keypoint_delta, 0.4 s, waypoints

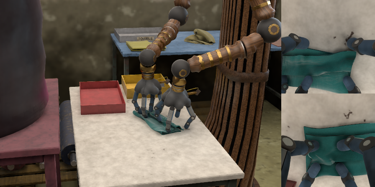R 50 783 1832, 3 100 2, -33 3 -94, 56, tips 0 -38 179, 38 0 179, 0 37 178, -37 -1 178. L 163 776 1700, -6 98 20, 93 13 -34, 109, tips 0 64 179, 64 0 179, 0 -64 179, -63 -1 178. Base. Camera 808, 0 35 94, 100 -1 0

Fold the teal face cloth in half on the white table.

R504506500506500514497501487t500494501i506500501m500509502r490502503 L497504495480496509523501495t500486498i482500498m500519498r518501498
